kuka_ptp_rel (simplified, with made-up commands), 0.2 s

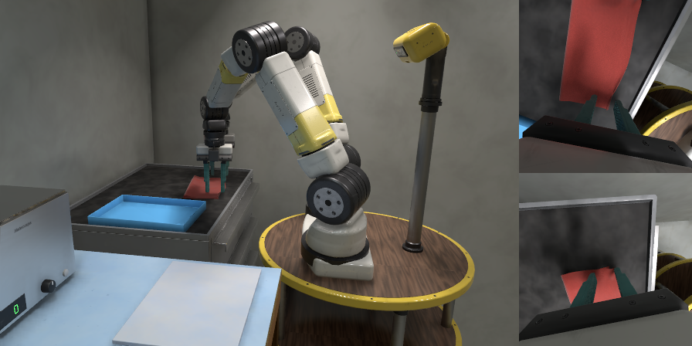R joints 31 16 11 111 -14 51 -112, 499 -351 31, 0 1 -100, -99 -17 0, 40. L joints -25 31 21 105 -21 54 -23, 464 -150 30, 0 0 -100, -99 -17 0, 38. Camera 134 1122 435, 14 -96 -26, -99 -15 2

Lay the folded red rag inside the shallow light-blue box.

L: GRIP(41.3)
